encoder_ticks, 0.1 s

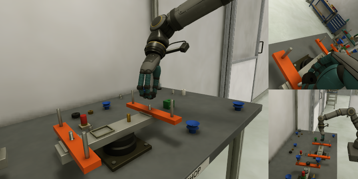R joints 26 31 38 87 19 72 -102, 467 113 127, 0 -1 -100, -23 97 0, 23, tips 13 22 104, 18 57 105, 4 58 105. Torso joints 519. Base. Camera 159 423 247, 76 -61 -23, -64 -77 -6
2348,2401,2475,3042,2266,2871,884,23,13,22,104,18,57,105,4,58,105,519,0,0,2048

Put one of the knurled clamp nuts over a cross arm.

2347,2400,2476,3053,2274,2851,889,8,14,36,101,17,47,102,4,52,103,519,0,0,2048
